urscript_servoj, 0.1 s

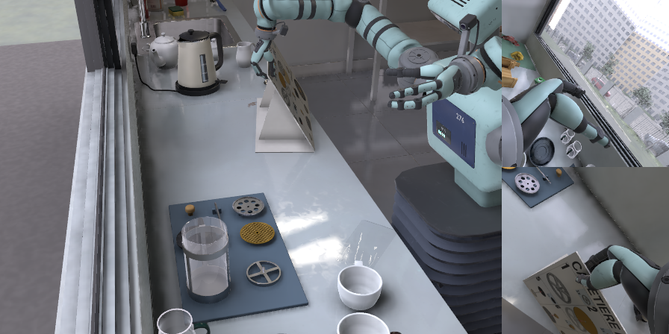R joints 87 104 -68 90 140 -109 46, 430 -491 250, -50 3 -87, 87 -3 -50, 0, tips 14 36 103, 17 48 104, 3 46 105. L joints 38 123 19 133 -141 84 -36, 448 284 534, 92 -39 -9, -39 -92 3, 81, tips 13 10 103, 18 -89 104, 3 -89 105. Torso joints 198. Base. Camera 866 1032 889, -20 -83 -52, -97 25 -2
servoj([1.5136, 1.8208, -1.1811, 1.5719, 2.4518, -1.9030, 0.7970]) # right
rq_move(255) # right
set_thumb([0.014, 0.036, 0.103]) # right
set_index([0.017, 0.048, 0.104]) # right
set_middle([0.003, 0.046, 0.105]) # right
servoj([0.6558, 2.1388, 0.3300, 2.3216, -2.4681, 1.4719, -0.6197]) # left
rq_move(0) # left
set_thumb([0.013, 0.010, 0.103]) # left
set_index([0.018, -0.089, 0.104]) # left
set_middle([0.003, -0.089, 0.105]) # left
set_torso([0.198])
set_base([0.000, 0.000, 0.0000])

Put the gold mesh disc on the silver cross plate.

servoj([1.4994, 1.8234, -1.1800, 1.5135, 2.4498, -1.9085, 0.7347]) # right
set_thumb([0.013, 0.052, 0.096]) # right
set_index([0.017, 0.036, 0.099]) # right
set_middle([0.003, 0.040, 0.101]) # right
servoj([0.6567, 2.1385, 0.3296, 2.3218, -2.4685, 1.4730, -0.6202]) # left
